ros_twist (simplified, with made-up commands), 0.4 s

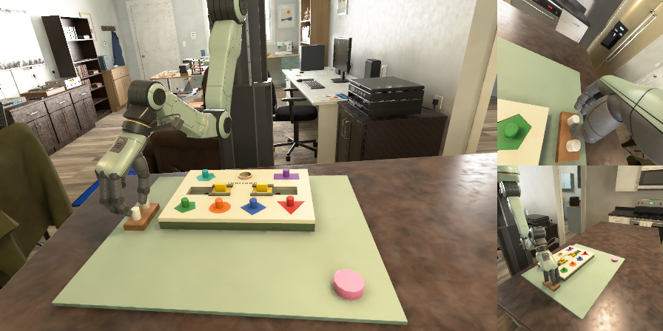R 657 -161 71, -1 0 -100, 92 -40 -1, 31, tips 19 31 149, 31 82 150, 9 81 150, -13 48 80. Base. Camera 1224 211 426, -90 -14 -41, -12 99 -7

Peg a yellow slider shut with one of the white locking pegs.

twist: {linear: {x: -0.002, y: 0.001, z: -0.031}, angular: {x: 0.00, y: 0.00, z: 0.00}}
gripper: {position: 0.016}
thumb: {thumb_x: 0.000, thumb_y: 0.010, thumb_z: 0.000}
index: {index_x: 0.000, index_y: -0.012, index_z: 0.000}
middle: {middle_x: 0.000, middle_y: -0.015, middle_z: 0.000}
ring: {ring_x: 0.000, ring_y: 0.000, ring_z: 0.000}
cmd_vel: {linear: {x: 0.000, y: 0.000}, angular: {z: 0.000}}
